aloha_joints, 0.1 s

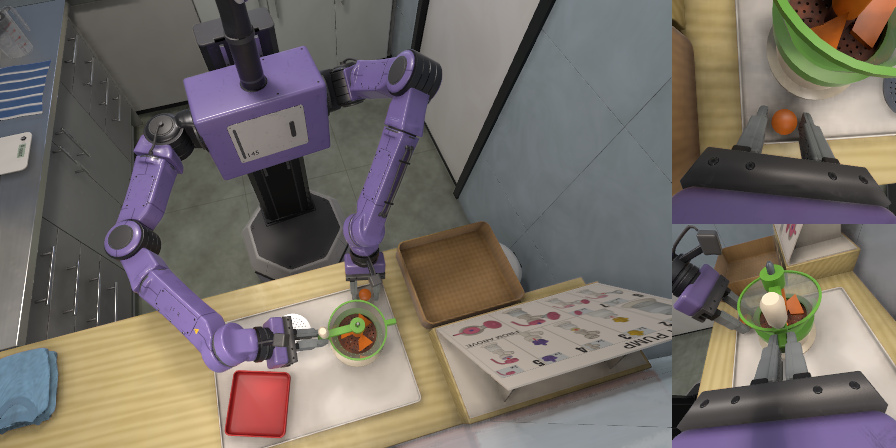R joints 84 33 98 65 114 68 -82, 655 -52 106, 13 84 -53, 99 -15 0, 11. L joints 134 15 33 103 98 34 43, 576 92 25, 43 -13 -89, -31 -95 0, 44. Torso joints 638. Base. Camera 823 -46 950, -45 13 -88, 35 94 -4
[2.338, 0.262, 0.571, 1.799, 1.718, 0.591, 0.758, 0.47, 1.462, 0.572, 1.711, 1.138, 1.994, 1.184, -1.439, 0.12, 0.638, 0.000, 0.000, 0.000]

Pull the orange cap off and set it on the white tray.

[2.424, 0.295, 0.587, 1.839, 1.711, 0.606, 0.763, 0.47, 1.462, 0.573, 1.711, 1.139, 1.994, 1.183, -1.437, 0.00, 0.638, 0.000, 0.000, 0.000]
